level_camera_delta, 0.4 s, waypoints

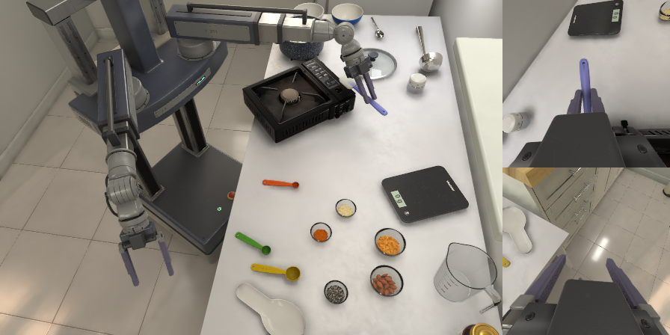R -334 904 347, 16 79 -60, -96 0 -27, 80. L 333 908 954, 39 81 -44, -87 18 -46, 17. Camera 1047, -7 80 60, 100 9 0

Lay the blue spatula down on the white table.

L518501500495501508483
